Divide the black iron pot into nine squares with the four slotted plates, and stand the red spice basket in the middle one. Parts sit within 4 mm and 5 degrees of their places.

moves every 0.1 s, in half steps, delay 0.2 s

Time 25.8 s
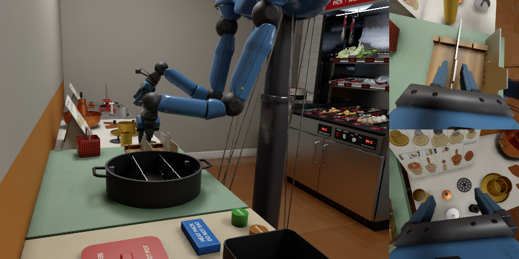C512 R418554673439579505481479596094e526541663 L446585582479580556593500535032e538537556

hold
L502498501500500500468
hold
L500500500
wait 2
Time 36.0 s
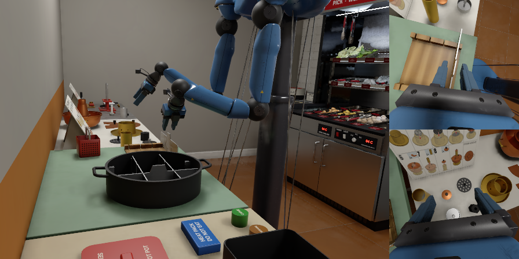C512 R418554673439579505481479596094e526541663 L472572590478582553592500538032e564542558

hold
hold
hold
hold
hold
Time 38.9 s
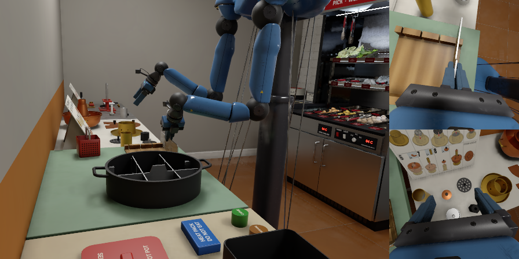C512 R418554673439579505481479596094e526541663 L472585592480581554593500536007e564542558

L500468500
L498444499
L499424494500498503500
L498426482500492503500
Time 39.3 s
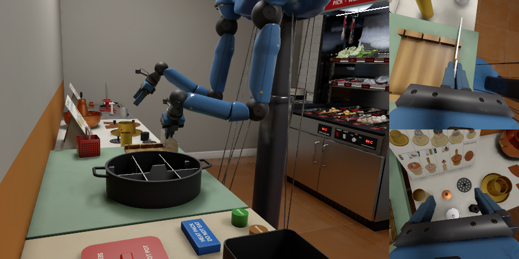C512 R418554673439579505481479596094e526541663 L472581592480582554593499536007e564542558

L497448466500482500500
L496468451501474498500
L493480437500468500500
L492486428500464500500
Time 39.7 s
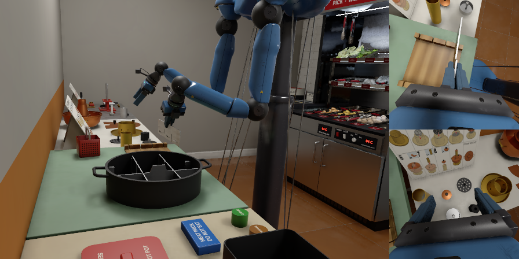C512 R418554673439579505481479596094e526541663 L471568587474581552589500545007e563542558

L493488427500464500500
L493488427499462502500
L493488427499462502500
L493488427500464500500
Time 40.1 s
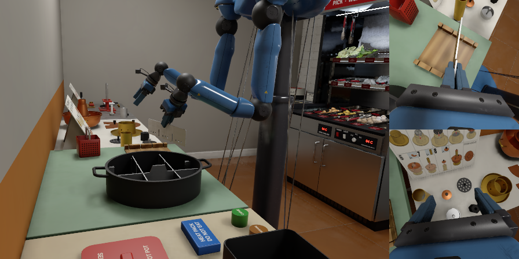C512 R418554673439579505481479596094e526541663 L469565571461581543574500567007e567542558

L493488427500464500500
L493488427500462500500
L494490425500462500500
L494490425499464502500
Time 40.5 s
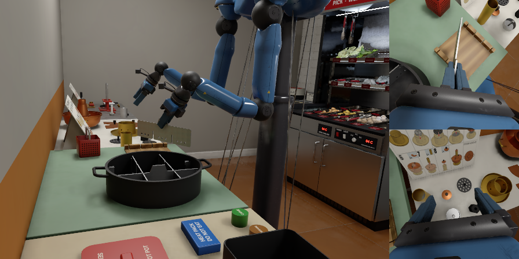C512 R418554673439579505481479596094e526541663 L467563554450581530552500586007e568542559

L495490426499464502500
L495492426500462500500
L495494426500462500500
L495498426500464500500
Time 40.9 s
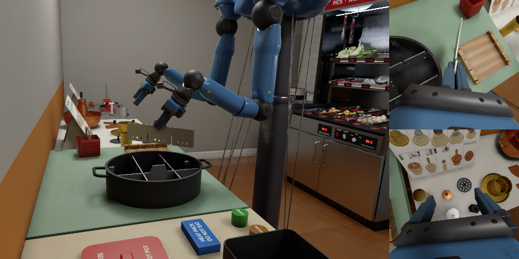C512 R418554673439579505481479596094e526541663 L465561538443581515525500597007e568542559

L495498426500464500500
L497498427500462500500
L498500426500462500500
L499502428497466500500
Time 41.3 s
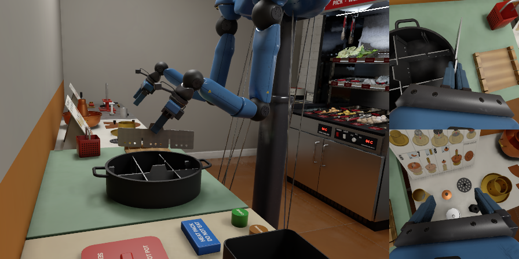C512 R418554673439579505481479596094e526541663 L464561521442581498496499600007e564542558

L499502436497468500500
L499504448500474500500
L501504464500482500500
L502502480500488500500
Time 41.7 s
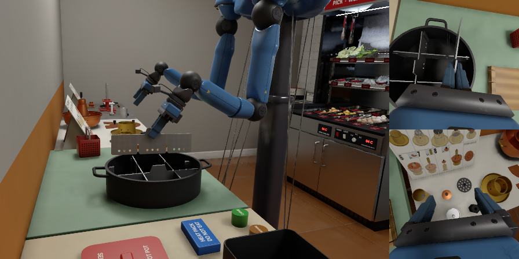C512 R418554673439579505481479596094e526541663 L463563505444581483471500596007e561541555

L500498493
hold
hold
hold
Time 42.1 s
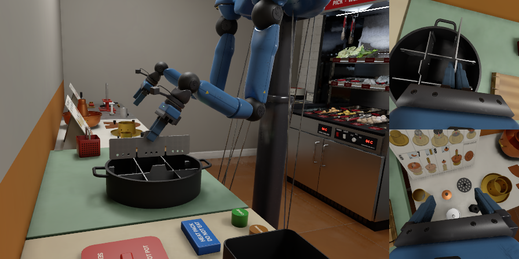C512 R418554673439579505481479596094e526541663 L463564501446581479464500593007e559541554

hold
hold
L503496502
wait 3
L500502500499500502500
L500506500
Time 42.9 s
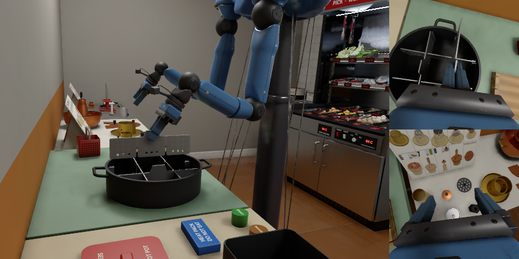C512 R418554673439579505481479596094e526541663 L463564502446581479464500593007e559541554

L502512501
L502518501
L502526501
L502530501
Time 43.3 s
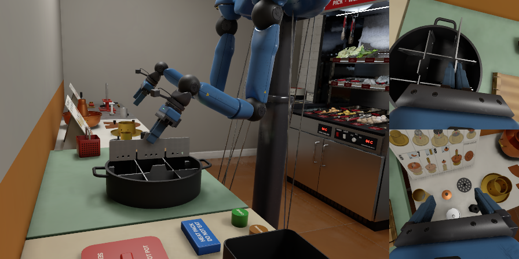C512 R418554673439579505481479596094e526541663 L463566501445581479464500593007e560541555

L502536501
L502540501
L502542501
L502540501
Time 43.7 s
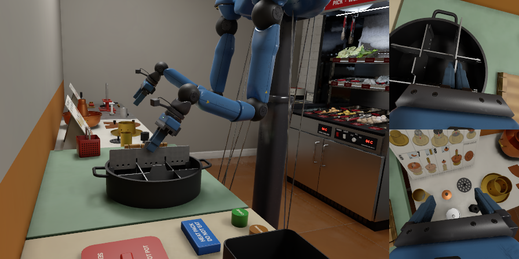C512 R418554673439579505481479596094e526541663 L463574501445581479464500593007e561541556

L502534501
L502528501
L502520501
L503512502
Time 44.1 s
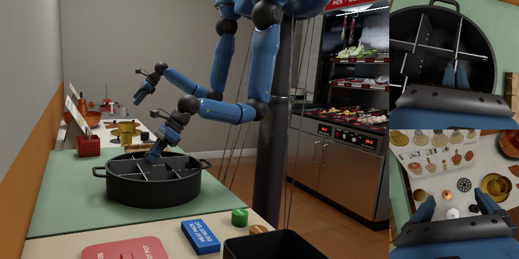C512 R418554673439579505481479596094e526541663 L463583501445581479464500593007e562542556

L502504501
hold
hold
hold
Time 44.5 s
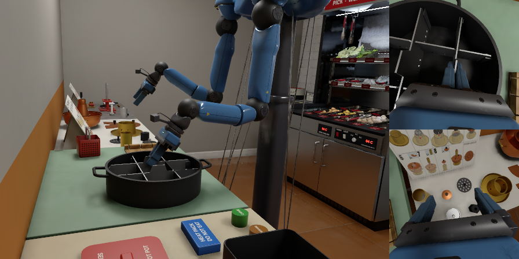C512 R418553673439579505481479596094e526541663 L463586502445581479464500593007e563542556

L502502501500500500531
hold
hold
hold
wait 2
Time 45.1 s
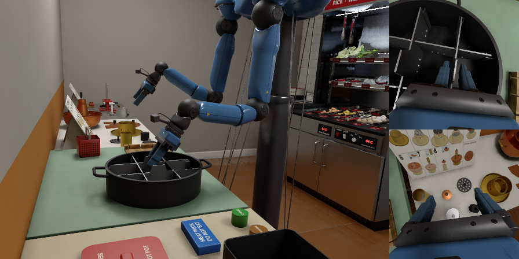C512 R418554673439579505481479596094e526541663 L463586502446581479464500593032e563542556

L500488500
L500466500
L496448502500502500500
L490440508497506500500
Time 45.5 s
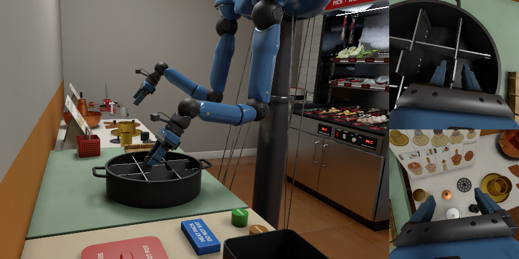C512 R418554673439579505481479596094e526541663 L463585502446581479464500593038e563542557

L478446521493512500500
L458464539491520499500
L442478552487526498500
L434484559483530500500
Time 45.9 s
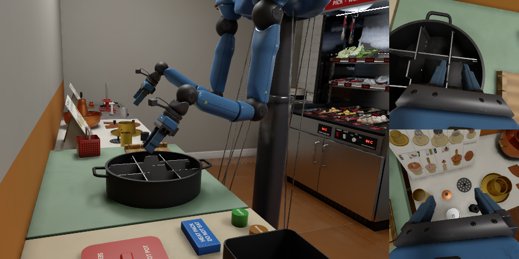C512 R418553673439579505481479596094e526541663 L460573505444580480470504595038e561541556

L434486564483534500500
L433488565483534500500
L431490564483534500500
L433490565484534499500
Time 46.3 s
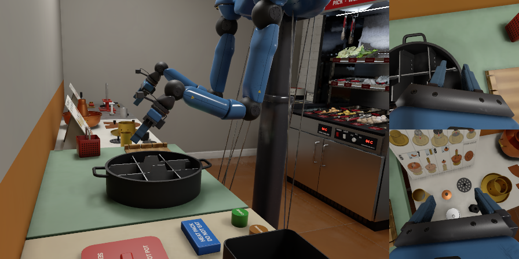C512 R418554673439579505481479596094e526541663 L445569519440578483494516599038e555541554

L433490565484534499500
L431490564483534500500
L431490564483534500500
L433490565483534500500
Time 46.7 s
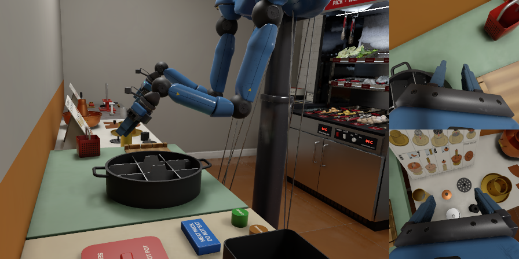C512 R418553673439579505481479596094e526541663 L430567534437577489519529594038e545539554

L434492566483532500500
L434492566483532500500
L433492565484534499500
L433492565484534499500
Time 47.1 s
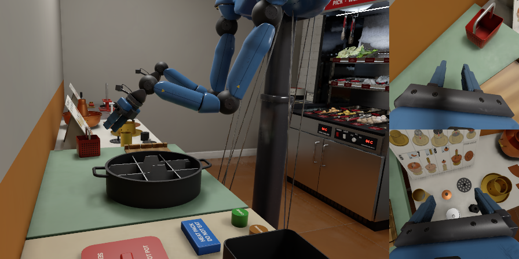C512 R418554673439579505481479596094e526541663 L415566548435576495542541581038e533536556

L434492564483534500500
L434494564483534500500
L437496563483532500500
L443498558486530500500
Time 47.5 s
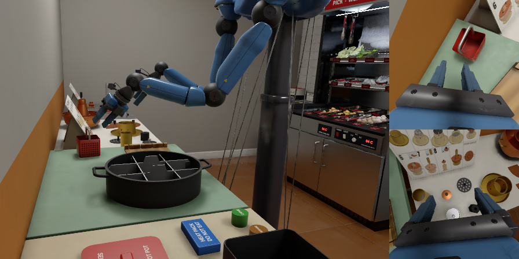C512 R418554673439579505481479596094e526541663 L400564563435576502561551561038e519529559

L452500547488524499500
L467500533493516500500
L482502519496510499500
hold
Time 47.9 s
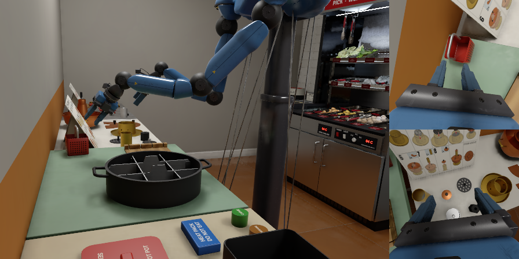C512 R418554673439579505481479596094e526541663 L388564575436577507572556542038e506520563

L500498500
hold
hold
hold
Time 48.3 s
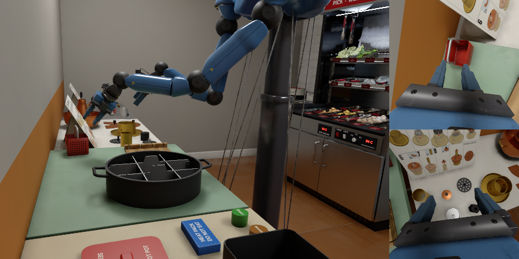C512 R418553673439579505481479596094e526541663 L387565577437577508573556539038e503517564

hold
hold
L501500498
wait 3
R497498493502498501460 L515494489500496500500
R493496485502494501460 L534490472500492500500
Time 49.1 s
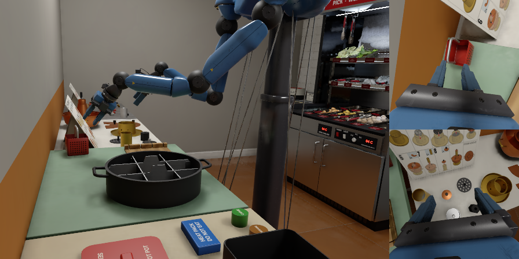C512 R418554673439579505481479596094e526541663 L387565576437577508573556539038e504517564

R488492475503488502460 L558486455500486500500
R482490466507482505500 L574482442500480500500
R480492459507478505460 L585482435500476500500
R478492455507476505500 L586484433500476500500
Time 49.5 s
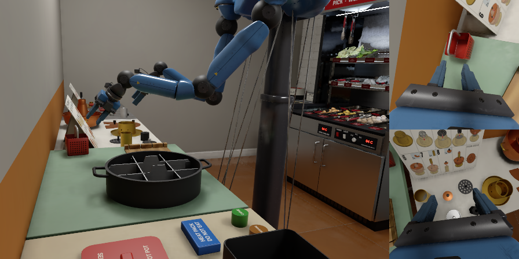C512 R416553670438578504476477594078e525541663 L394563571436577504570556544038e511523562

R476492454508476506500 L586484433500476500500
R476492454509476504500 L585484435498476499500
R477492452508476503500 L586484433500476497500
R479492453507478505500 L587484431501476498500
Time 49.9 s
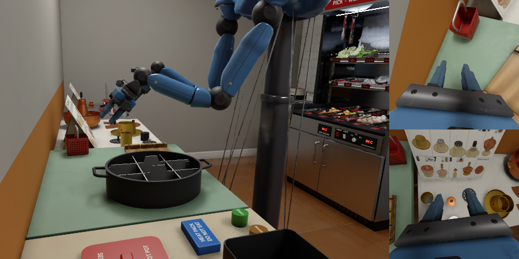C512 R411551660435576497461470587049e522540662 L412559556436577493561556555038e527533559

R479494453508476506500 L587484431500476500500
R478492455508476506500 L586486433498476499500
R478492455507476505500 L586486433500476497500
R478494455507476505500 L586484433501476498500
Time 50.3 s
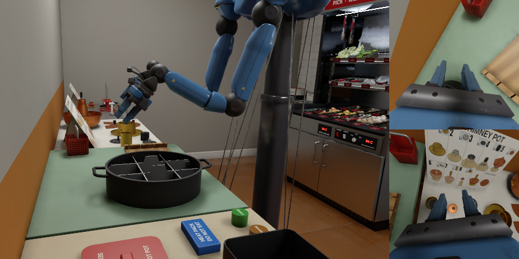C512 R406550650434574490447463577038e517539661 L431555541439577481551556566038e542538557

R476496454509476504500 L586484433500476500500
R477494452509476504500 L589486433498476499500
R479492453507478505500 L589486433498476499500
R479494453507478505500 L589486433498476499500
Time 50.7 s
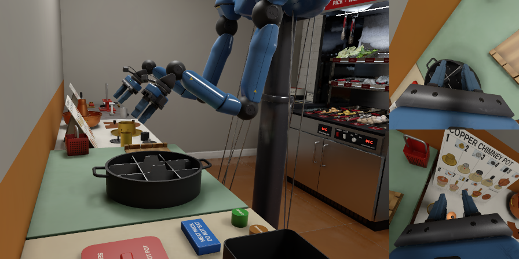C512 R401549639434573483435457563038e512538659 L450552526444577471538555574038e554541556

R478494455507476505500 L589486433501476498500
R479494453507476505500 L587484434501476498500
R480496455509476504500 L586484433498476499500
R478496455509476504500 L589486433498476499500
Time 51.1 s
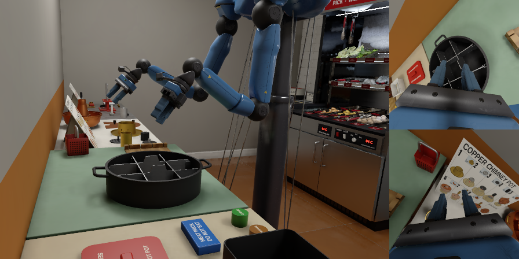C512 R395547629435572475427452548038e506536657 L470548511450578462525555580038e564542558

R479494453507476505500 L589486433500474497500
R480494455507476505500 L589486433500474497500
R478496455508476506500 L589486433500476500500
R478496455508476506500 L589486433500476500500
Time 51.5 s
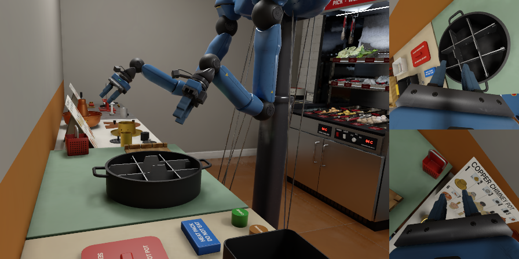C512 R390546619439572468421447531038e499533654 L489545496458578453510555583038e570541561

R480496455508478503500 L589486433500476497500
R480496455508478503500 L590486434500476497500
R479496453508476506500 L590486434498476499500
R479496453508476506500 L591486432498476499500
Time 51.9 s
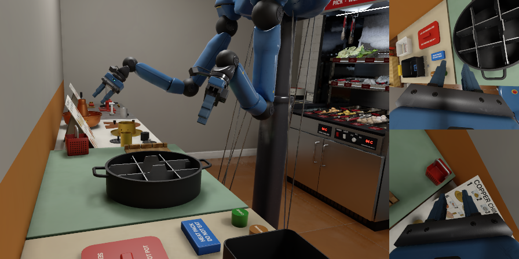C512 R385546609443572462419443513038e492529650 L508542481468579447495554584038e569541563

R479496456507476505500 L590486431501476498500
R479496456507476505500 L590486431501476498500
R480496455509476504500 L590486434498476499500
R480498455509478504500 L590486434498474499500
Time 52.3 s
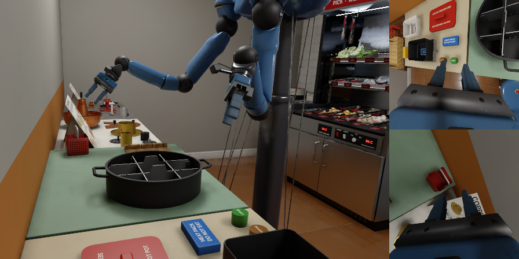C512 R380545599448573456421439494038e485523647 L528539466478579442481554582038e565542558

R481498457507478505500 L590488434500474497500
R481498460507478505500 L589488435501476498500
R484498467505482503500 L584488439501478498500
R489500473505486503500 L575490445498480499500
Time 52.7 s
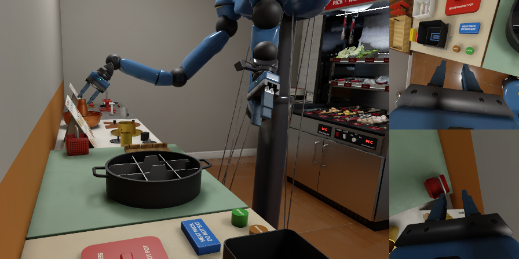C512 R376545589454574452425438476038e477516642 L547536452489579439466555577038e564541548

R492500480503490502500 L557494460498486499500
R494500488502492501500 L537496475500490500500
R498500496 L518496488
hold
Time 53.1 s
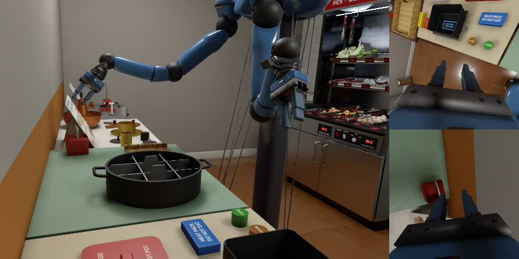C512 R373545582458575450430437465038e472510639 L563534440498579439456555571038e565539537

hold
R500500500
hold
R500508500e498508499 L500510500e499510502
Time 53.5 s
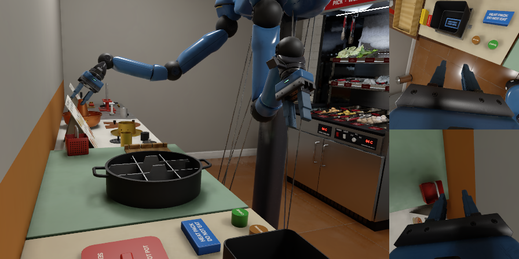C512 R372545582458575449431437464038e472509639 L566534439500579439454554570038e566539536

R500524500e500524500 L500524500e500526500
R500538500e500538500 L500538500e499538502
R500548500e500542500 L500548500e499542504
R500550500e500542500 L500550500e500542507
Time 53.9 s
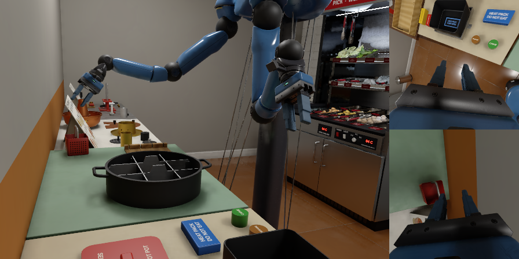C512 R372548582458575449431437464038e472511639 L566536439500579439454554570038e566541536

R500542500e500540500 L500542500e500540503
R502538501e500538500 L502538501e500540500
R502536501e500538500 L502536501e500540500
R500532500e498538499 L500532500e501538496
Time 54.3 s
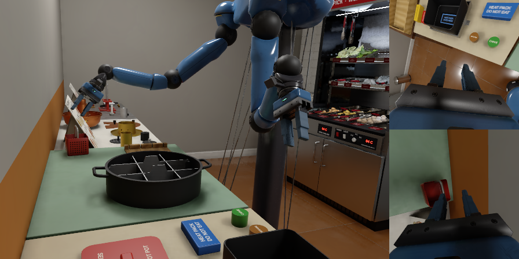C512 R372558581458575449431437464038e472520639 L565547439500579439454555570038e566551537

R500518500e498530499 L500518500e500532490
hold
hold
hold
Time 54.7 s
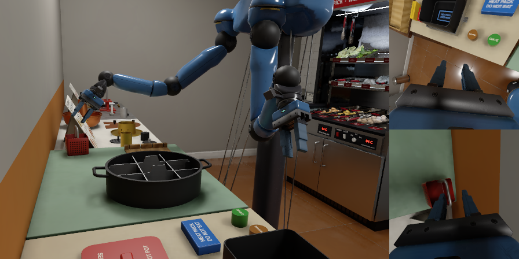C512 R372565582458575449431437464038e472529639 L565554439500579439454554570038e566559536

hold
hold
R498514496
R494530491
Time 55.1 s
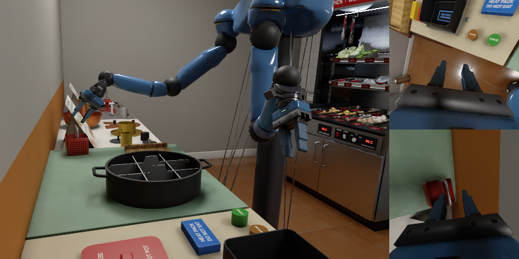C512 R372565582458575449431437464038e472529638 L566553439500579439454555570038e566559536

R491540489
R489544488
R491538489 L500500500
R495524494
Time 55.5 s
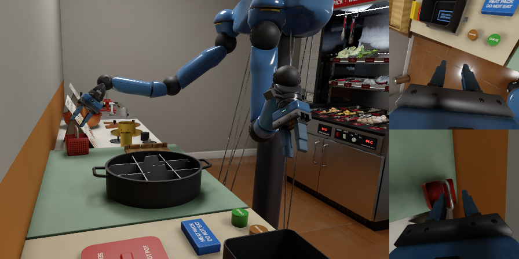C512 R371570580458575449431437464038e470527638 L566554439500579439454554570038e566559536

R498510499
R500502500
hold
hold
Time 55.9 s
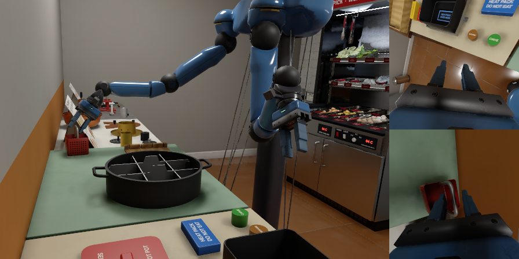C512 R370576578458575449431437464038e469524636 L565554439500579439454554570038e566559536

R500500500500500500461
hold
hold
hold
hold
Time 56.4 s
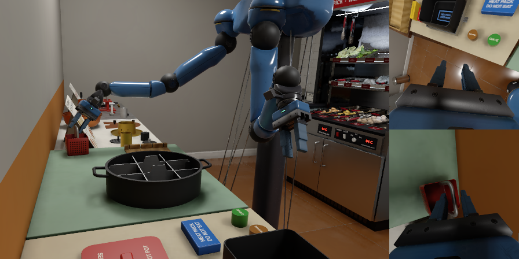C512 R370577578458575449431437464026e468524636 L566554439500579439454554570038e566559536

hold
R502496501
R504480498
R507460493
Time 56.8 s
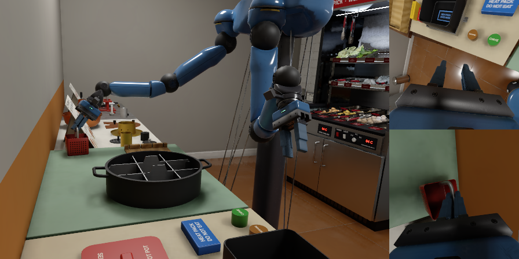C512 R370576578458575449431437464008e468524636 L566554439500579439454554570038e566559536

R523450482
R542452471502502501500
R564460454
R579466443500502500500
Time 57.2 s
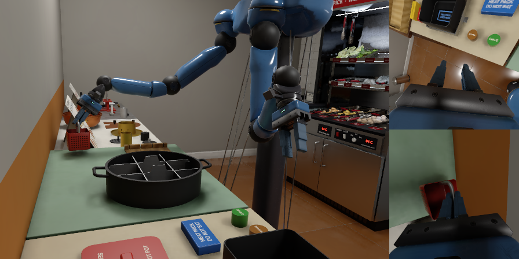C512 R373569576458576449431438464008e471527636 L565554439500579439454555570038e566559536

R585472437498504499500
R582474438
R582474438499502502500
R584474439499502502500
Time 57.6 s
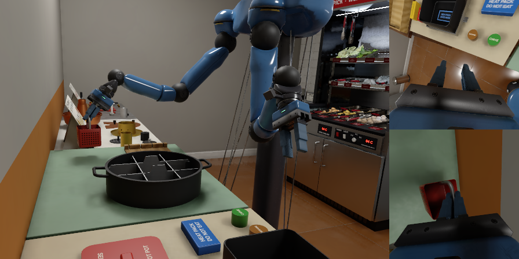C512 R390562563457576451429438466008e481535631 L566554438500579439454554570038e566559536

R584474439500502500500
R584474439500502500500
R584474439498504499500
R584478439
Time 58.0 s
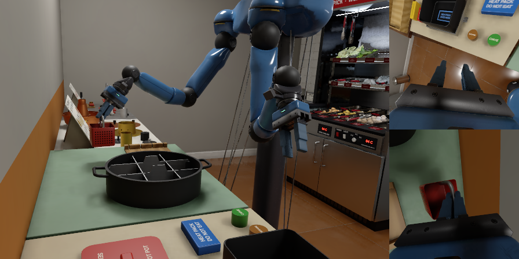C512 R408557549456576452429438467008e491540626 L565554439500579439454555570038e566559536

R584476439499502502500
R584476439499502502500
R584480439500502500500
R584480439500504500500
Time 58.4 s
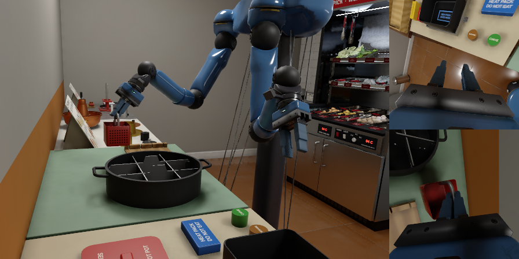C512 R427552535455575453429437469008e499541619 L565554439500579439454555570038e566559536

R585484437
R584486439498502499500
R578488445
R569490450500502500500
